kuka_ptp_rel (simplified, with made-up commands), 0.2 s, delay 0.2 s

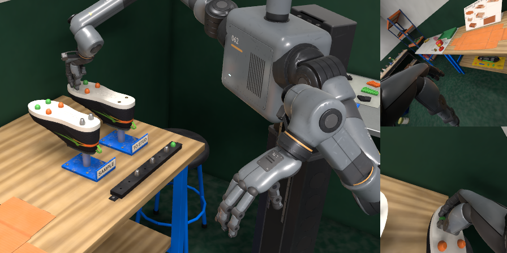R joints 79 103 -104 96 -115 65 -76, 456 -567 196, 1 1 -100, 11 -99 -1, 8, tips 17 34 123, 24 57 124, 6 60 124, -13 41 58. L joints -6 51 42 131 65 -102 10, 413 473 382, 0 0 -100, -100 0 0, 96, tips 17 13 122, 29 -106 123, 6 -107 125, -18 -107 121. Torso joints 747. Base. Camera 880 1077 978, -42 -77 -49, -89 45 5

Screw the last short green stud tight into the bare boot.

R: PTP_REL {A1 -2.73, A2 -7.23, A3 1.89, A4 -13.55, A5 11.16, A6 10.16, A7 13.96}
R: GRIP(0.0)
